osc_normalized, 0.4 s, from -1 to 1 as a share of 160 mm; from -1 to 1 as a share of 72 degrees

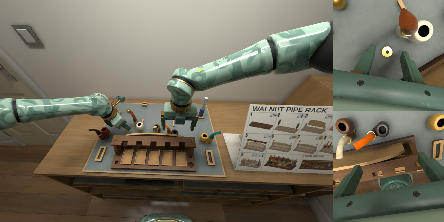R 438 -35 164, 0 0 -100, 1 -100 0, 105. L 521 230 57, 24 -24 -94, -71 -71 0, 48. Base. Camera 144 3 578, 68 2 -73, 3 -100 0

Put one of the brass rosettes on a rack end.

[0.000, 0.000, 0.000, 0.000, 0.000, 0.000, -0.91, 0.005, -0.002, -0.176, 0.000, 0.000, 0.000, 0.13, 0.000, 0.000, 0.000]
